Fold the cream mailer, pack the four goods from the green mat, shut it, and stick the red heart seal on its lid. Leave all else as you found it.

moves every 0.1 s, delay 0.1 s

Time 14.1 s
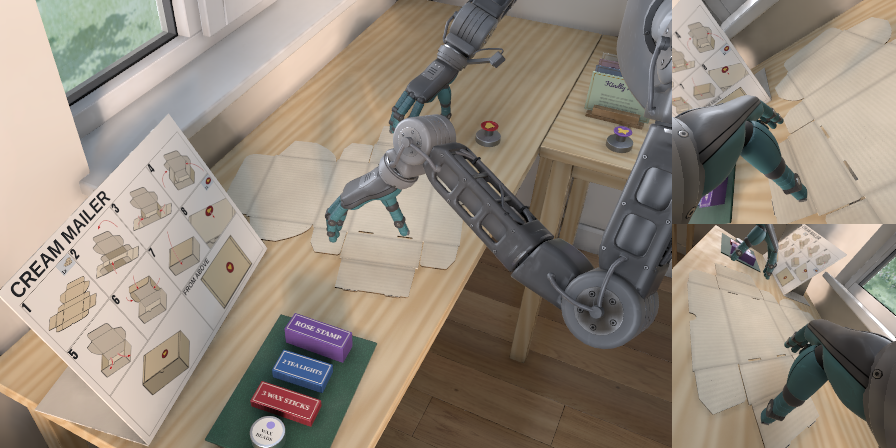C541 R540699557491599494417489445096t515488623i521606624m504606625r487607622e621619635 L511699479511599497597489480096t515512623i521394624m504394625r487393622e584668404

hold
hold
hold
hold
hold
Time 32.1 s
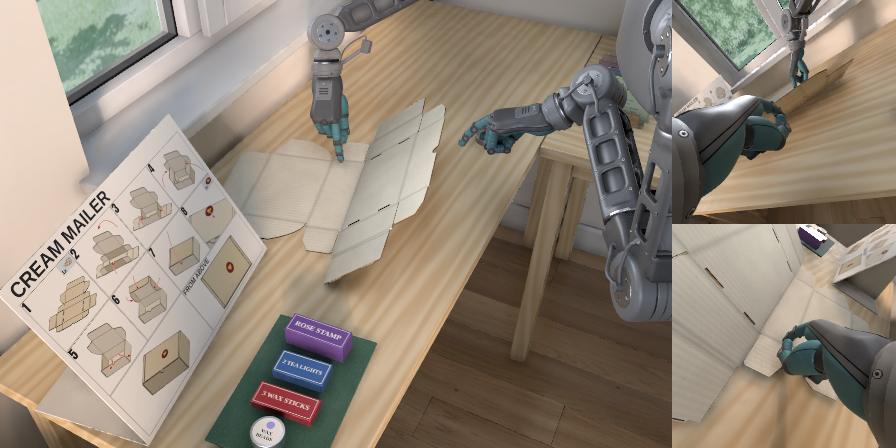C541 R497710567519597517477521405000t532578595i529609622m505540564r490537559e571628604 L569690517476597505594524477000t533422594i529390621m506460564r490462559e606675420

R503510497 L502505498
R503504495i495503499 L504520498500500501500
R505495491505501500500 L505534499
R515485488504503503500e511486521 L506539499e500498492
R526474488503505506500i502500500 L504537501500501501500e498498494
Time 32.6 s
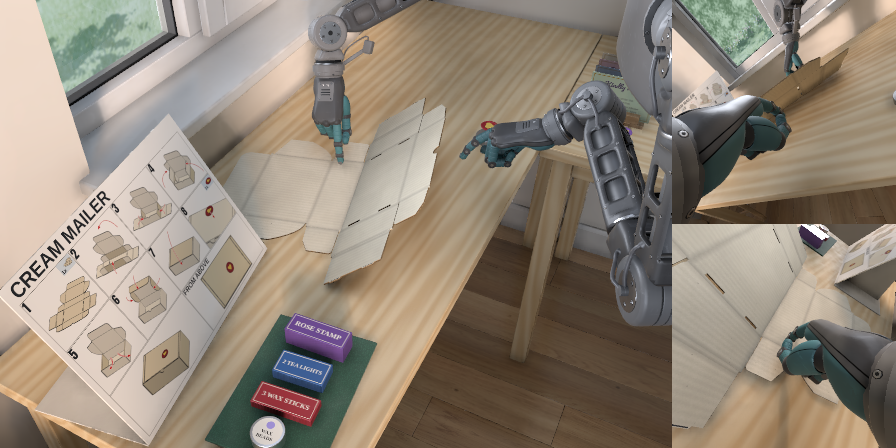C541 R499709564519596519476524406000t532578595i524612621m505540564r490537559e571627605 L571699516476597505594525477000t533422594i529390621m506460564r490462559e607675418

R538469490501506508500i504498501 L498529504501501502500e496499496
R546470487500506509500i504498501 L493521504501500503500
R550478484499504506500 L489514502501500504500
R546490485499502503500 L489510502501500504500
R535507489 L489508502501500504500
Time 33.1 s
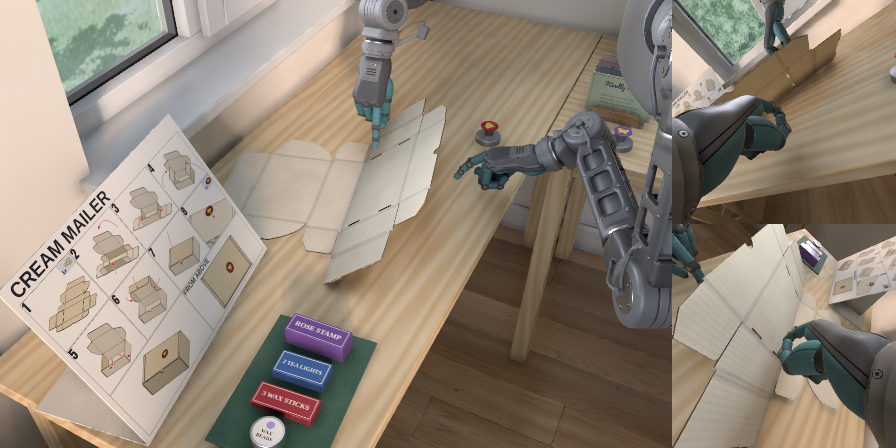C541 R520695558508598519465521409000t532578595i528610622m505540564r490537559e588618624 L568711518471595506593530477000t533422594i529390621m506460564r490462559e606675417

R524519493 L490506502501500503500
R516524496 L493503501501500502500
R512524497
R509523498e500506498
R508522499e499505497
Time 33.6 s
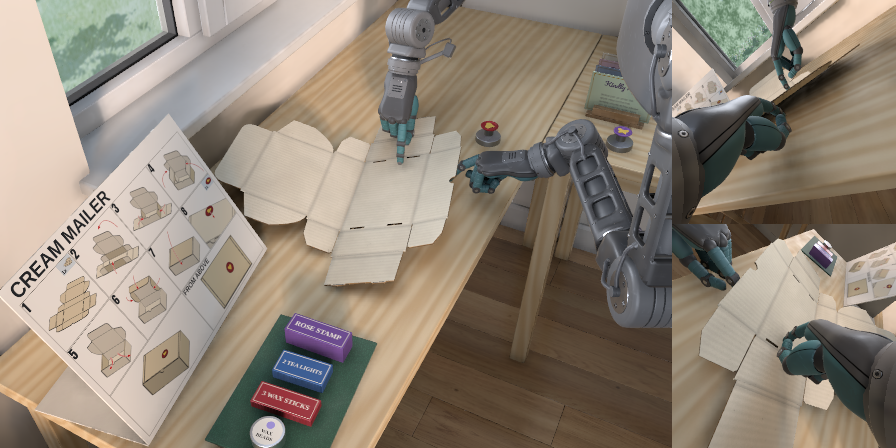C541 R530704555507598519464520409000t532578595i528610621m505540564r490537559e594621626 L565714518467594508591534477000t533422594i529391622m506460564r490462559e604675417

R506521502i502500500
R506519504i502499500 L505498499500500499500
R505514503 L521495495499500496500
Ri503495502 L528489494498500493500i500495499
L510479499498500491500i500495498e503502504
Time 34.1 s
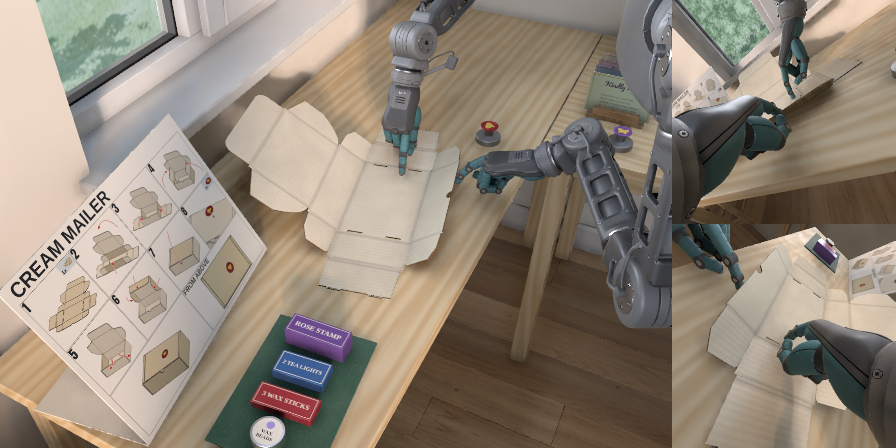C541 R531711556507598517463518409000t532578595i528615619m505540564r490537559e595623626 L570713517471595507593530477000t533422594i529393622m506460564r490462559e606674416

Ri503493502 L483476507498500490500i500497499e490504514
Ri503493502 L460486514497500490500i500501500e480505522
Ri503492503 L452502517497500492500e477503525
Ri503493503 L456520516e479501519
R503502501i502492503 L469529512500500500500e486500511
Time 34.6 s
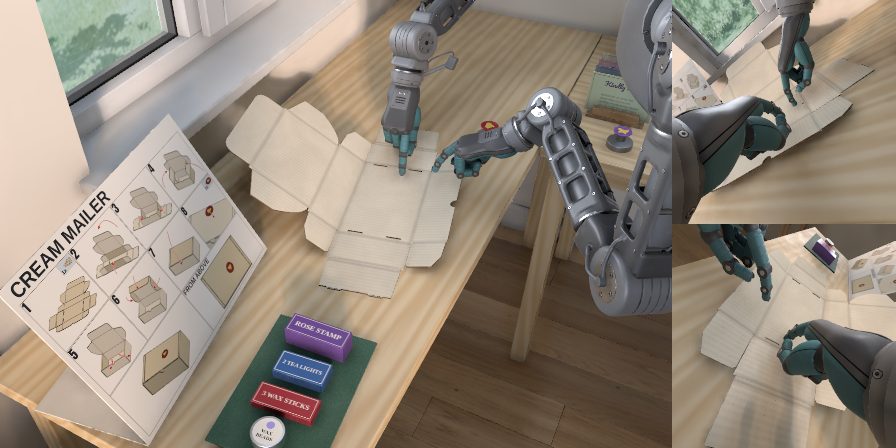C541 R531711556507598517463518409000t532578595i529614620m505540564r490537559e595623626 L556708522486599503596514476000t533422594i529390621m506460564r490462559e601676423

R503495499i501490503 L490530504501500501500e496500502
R501486504498502500500i501490503 L505524499
R497477520489508505500i499497501 L507514498
R494477538481512510500i498504499
R490485550480513512500i498506499 Li500503502
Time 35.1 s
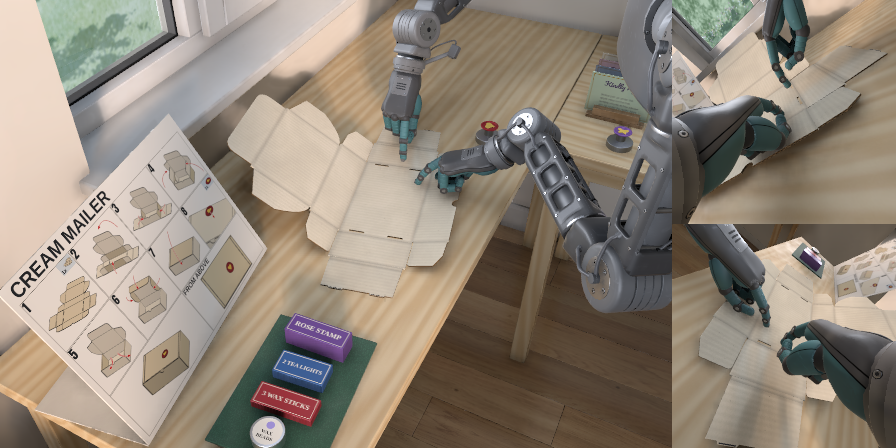C541 R530703563501600503454503411000t532578595i530605623m505540564r490537559e605619632 L552718524484599504596517476000t533422594i529386619m506460564r490462559e598676425

R486494551481513512500 Li500504502
R479501547482513512500 L501505498i501505502
R473506544482513513500 Lt499500500i501507503
R466512536483512514500 Li501508503
R455521522485512514500e494552476
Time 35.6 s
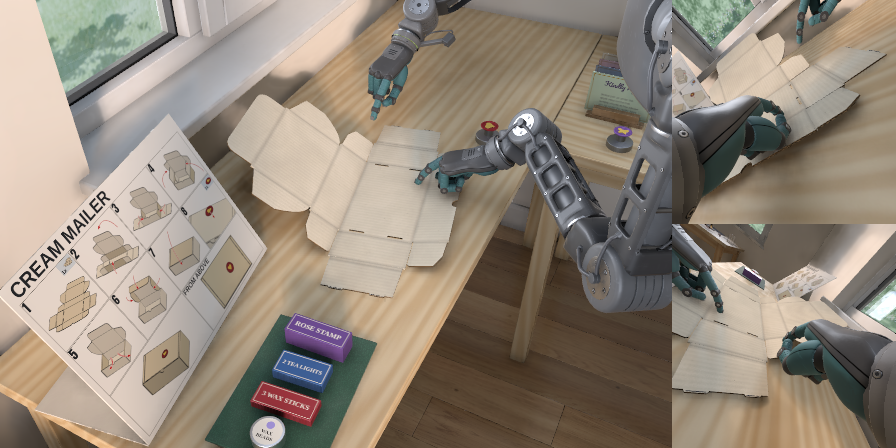C541 R519703583480595474440467427000t532578595i529610622m505540564r490537559e617622634 L552718524484599505596517477000t533422594i528386619m506460564r490462559e599676425

R455524509488510512500e488558468 Li501509504
R474517501493506506500e492537477 Li501509504
R493506500498502502500 Li501510504
R500499501
R500499499
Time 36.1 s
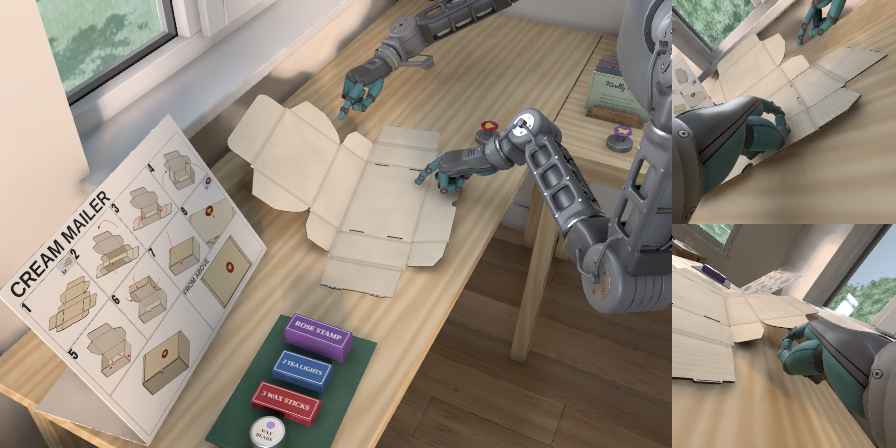C541 R505710588465587464438450440000t532578595i529610622m505540564r490537559e614641624 L552718524483598505596518477000t532422594i529387620m506460564r490462559e598676425

Li501510503
Li500511503
R501500499
Li500512504
Li500512504
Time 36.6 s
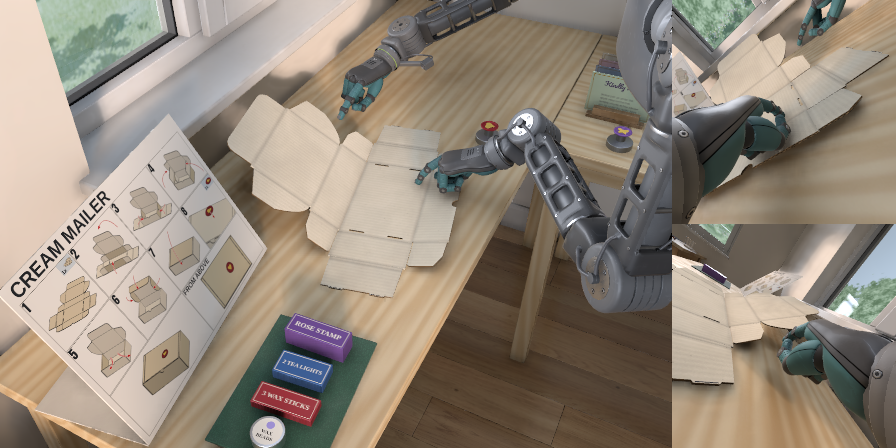C541 R505710587465587465438450440000t532578595i529610622m505540564r490537559e614641624 L552718524483598505596518477000t532422594i529388620m506460564r490462559e598676425

hold
hold
R493515486500503500500e496516488 Li499513504
R485528474499505500500e489527476
R478527469
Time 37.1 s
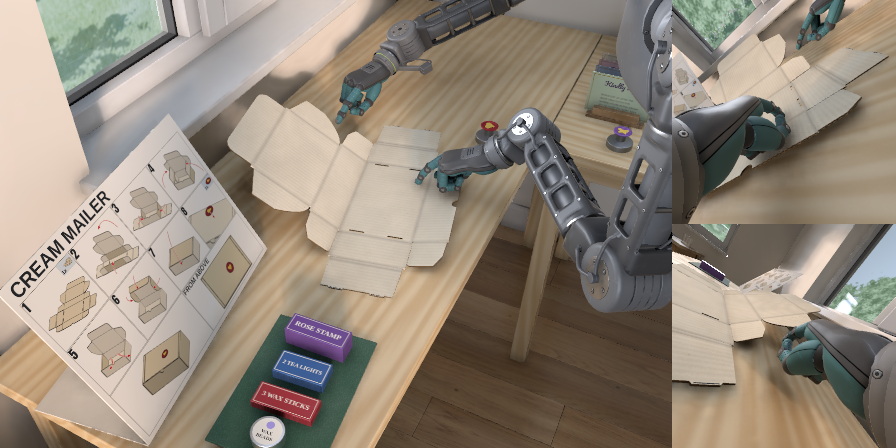C541 R502715582464586465436450442000t532578595i529610622m505540564r490537559e612647619 L552717525483598505596518477000t532422594i528389621m506460564r490462559e598676425

R474516476499500502500 Li500513504
R473507480498498503500
R477502478497496503500
R485495485496494504500 Li500513504
R494488495496493505500
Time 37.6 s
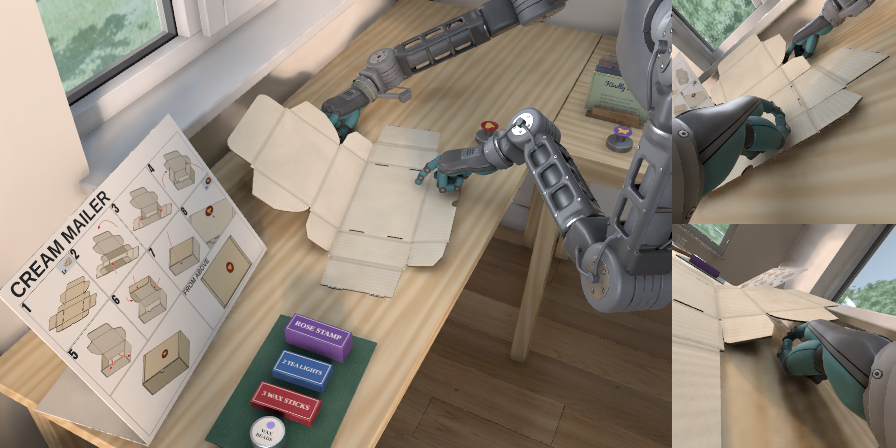C541 R489718570461583459441444442000t532578595i529610622m505540564r490537559e600653607 L551717524483598505596518477000t532422594i529390621m506460564r490462559e598676425

R504481500496492504500
R509475497496491503500i500500499
R516471494498487502500
R522469491500483500500i500501499 Li499514505
R526471490504479498500
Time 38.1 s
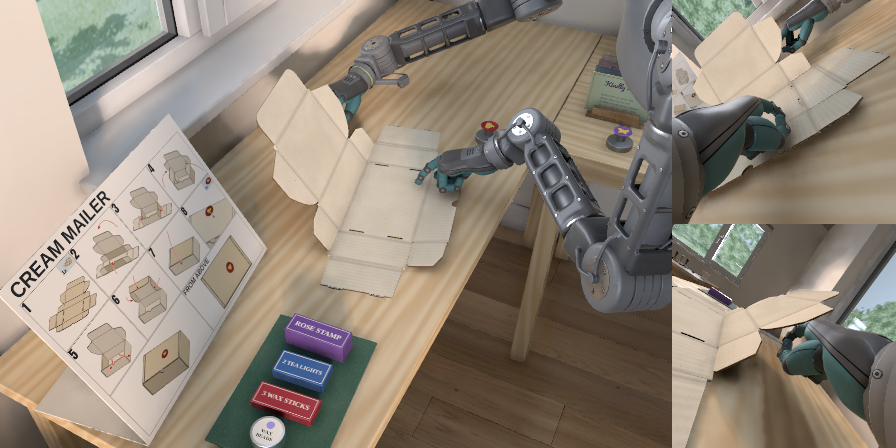C541 R495705567467579448457439434000t532578595i529610621m505540564r490537559e601649611 L552717524483598505596518477000t532422594i529390621m506460564r490462559e598676425

R529478487507477496500
R529489485510476495500 Li500512504
R528499485511479496500
R526507486510486497500i501500500
R525512488510493497500
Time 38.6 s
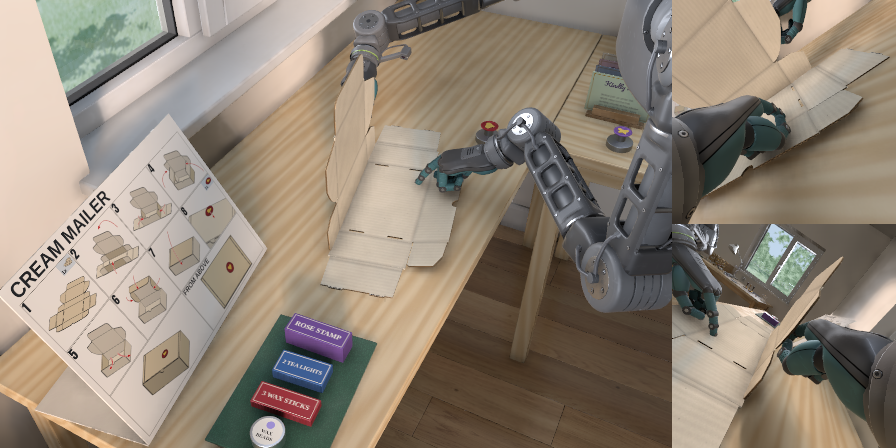C541 R509701561490589454482453413000t532578594i528610621m505540564r490537559e599642617 L551717525483598505596518477000t532422594i529390622m506460564r490462559e598676425

R524516489509500497500t501500500
R521518490508505498500
R519518491507506498500 Li500511503
R515516492506505498500i502498501
R509511494504502499500
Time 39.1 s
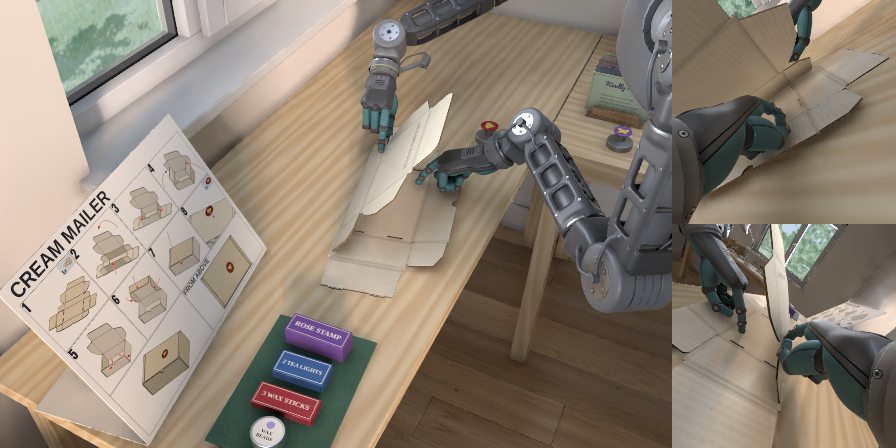C541 R519709557492594467475466409000t533578594i529612620m505540564r490537559e606641621 L552717524483598505596518477000t532422594i529390622m506460564r490462559e598676425

Ri502496502 Li500512503
Rt500500501
R504504499501500500500i502495502 Li500512502
Rt499499501
hold
